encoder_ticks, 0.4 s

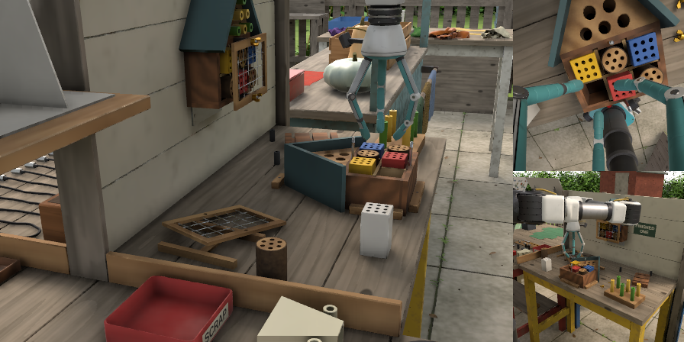R joints 84 65 -85 118 -93 92 38, 397 -237 999, -2 0 -100, -96 -27 2, 50, tips 0 -31 199, 27 16 199, -27 16 199. Torso joints 421. Base. Camera 738 821 1310, -9 -94 -34, -99 10 -2
2999,2784,1085,3395,994,3090,2481,50,0,-31,199,27,16,199,-27,16,199,421,0,0,2048

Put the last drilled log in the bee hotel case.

3013,2537,1082,3200,979,3100,2587,50,0,-31,199,26,16,199,-27,16,199,421,0,0,2048
